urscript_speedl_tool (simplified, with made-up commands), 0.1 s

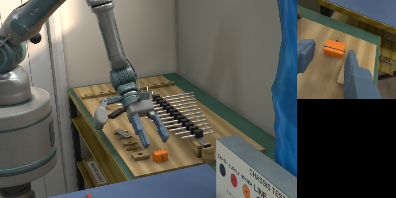R -32 643 1416, 31 66 -69, -91 0 -41, 54. Base. Camera 707, -2 33 94, 100 5 0

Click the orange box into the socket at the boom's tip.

speedl(in_tool([0.000, 0.000, 0.000, 0.00, 0.00, 0.00]), a=5)
rq_move(103)
set_base([0.000, 0.000, 0.00])
